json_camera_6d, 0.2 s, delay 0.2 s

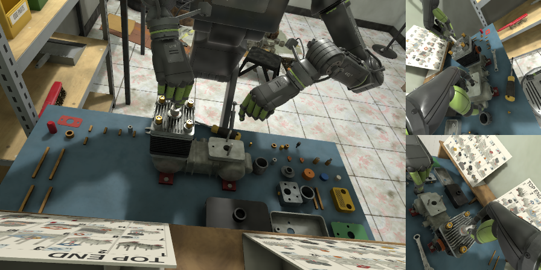R -62 -80 610, -18 65 74, 45 72 -52, 0, tips 15 36 124, 16 56 126, 6 45 63, -10 43 56, -22 42 51. L 144 -53 728, -18 64 75, 94 -12 32, 39, tips 15 -10 124, 15 -84 125, 7 -43 74, -10 -40 66, -21 -39 60. Base. Camera 662, 18 -65 -74
{"right": {"position": [-0.062, -0.080, 0.610], "rotation": [0.875, -0.240, 0.421, 0.451, 0.722, -0.525], "gripper": 0.000, "thumb": [0.015, 0.036, 0.124], "index": [0.016, 0.056, 0.126], "middle": [0.006, 0.045, 0.063], "ring": [-0.010, 0.043, 0.056], "little": [-0.022, 0.042, 0.051]}, "left": {"position": [0.144, -0.053, 0.728], "rotation": [-0.295, -0.757, 0.583, 0.939, -0.116, 0.324], "gripper": 0.039, "thumb": [0.015, -0.010, 0.124], "index": [0.015, -0.084, 0.125], "middle": [0.007, -0.043, 0.074], "ring": [-0.010, -0.040, 0.066], "little": [-0.021, -0.039, 0.060]}, "base": [0.000, 0.000, 0.000]}

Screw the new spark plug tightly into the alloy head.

{"right": {"position": [-0.062, -0.080, 0.611], "rotation": [0.978, 0.194, 0.072, -0.097, 0.738, -0.668], "gripper": 0.000, "thumb": [0.021, 0.059, 0.114], "index": [0.021, 0.031, 0.115], "middle": [0.006, 0.045, 0.063], "ring": [-0.010, 0.043, 0.056], "little": [-0.022, 0.042, 0.051]}, "left": {"position": [0.144, -0.053, 0.728], "rotation": [-0.295, -0.757, 0.583, 0.939, -0.116, 0.324], "gripper": 0.039, "thumb": [0.015, -0.009, 0.125], "index": [0.015, -0.084, 0.125], "middle": [0.007, -0.043, 0.074], "ring": [-0.010, -0.040, 0.065], "little": [-0.021, -0.039, 0.060]}, "base": [0.000, 0.000, 0.000]}
